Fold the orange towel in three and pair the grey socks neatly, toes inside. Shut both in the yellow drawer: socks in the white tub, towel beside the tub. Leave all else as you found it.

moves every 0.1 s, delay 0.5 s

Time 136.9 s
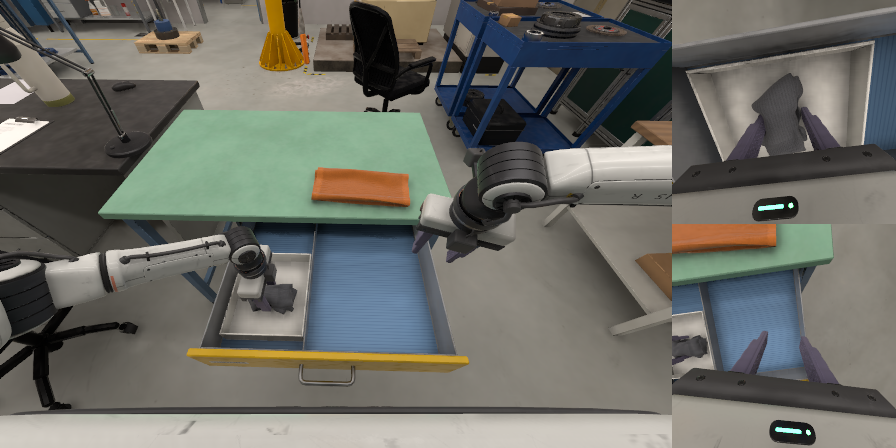C552 R552610321503597524596504474060e617526278 L451671320500600500503500600075e397572279 E500552

R500500500 L500453500e487479502
L500452499e489480502
L500452500499499500500
L500452500499497500496
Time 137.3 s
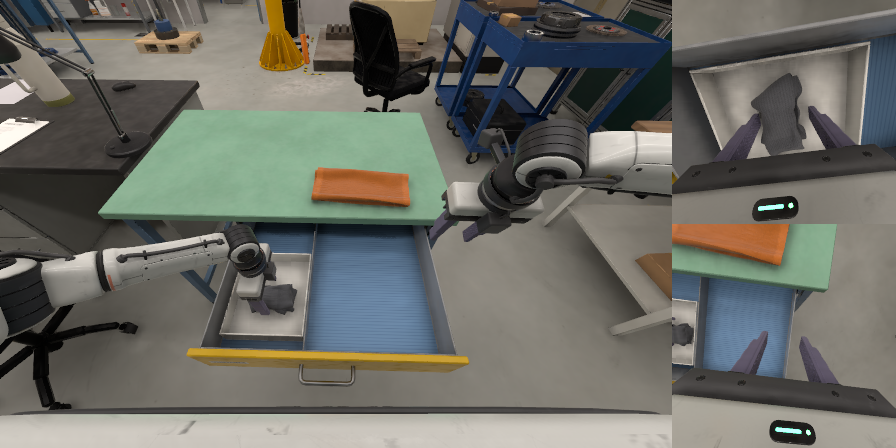C552 R561606328501596528600500497060e623525271 L451668320500600500503500600090e396571279 E500552

L500452500499493500500
L500453500499490500500
L500453500499487500500e496480504
L500456500500486500496
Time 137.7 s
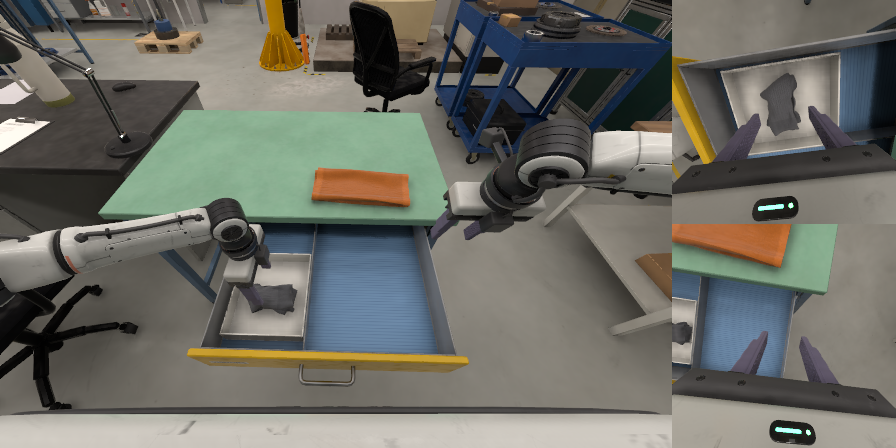C552 R562606328501596528600500498060e623525270 L452647320500600501502499600090e391563280 E500552

L500473500500491500500
L500492500499497501496
L500500500
L500501500500500500496
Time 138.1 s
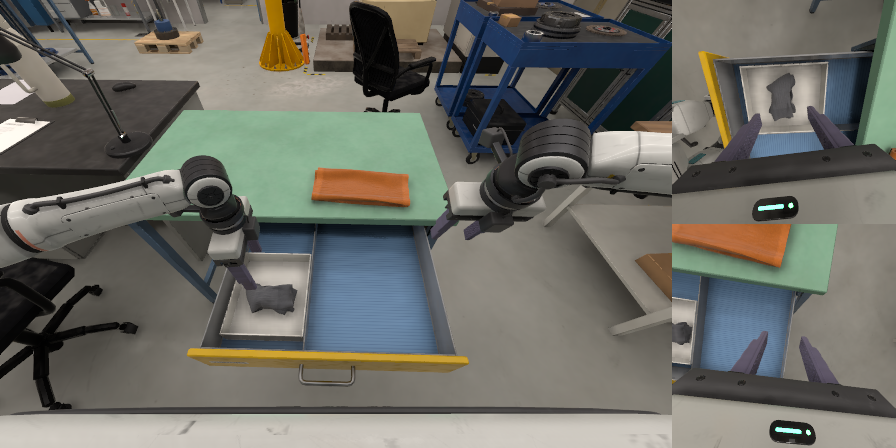C552 R562606328501596528600500498060e623525270 L452626320500600500490500600086e388555280 E500552

hold
L500501500500500500496
hold
L500500500500500500496
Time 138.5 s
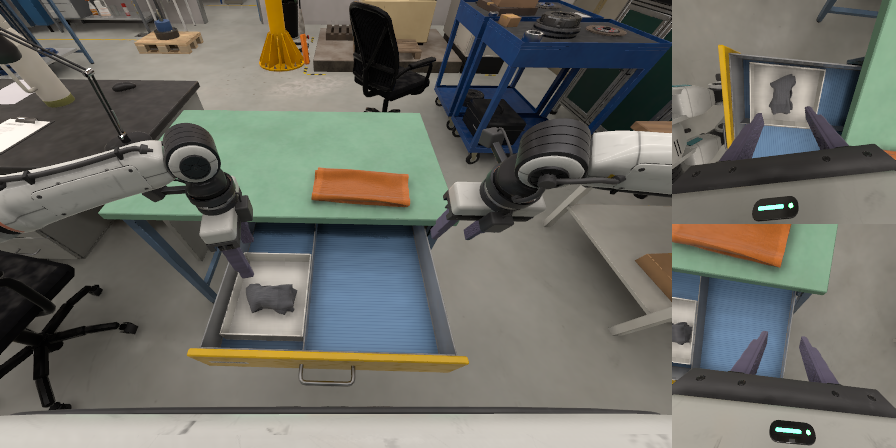C552 R562606328501596528600500497060e623525270 L452616320500600500479500598078e387550282 E500552

hold
L500500500500500500496
hold
R499502509500500501500 L505501511502508501500
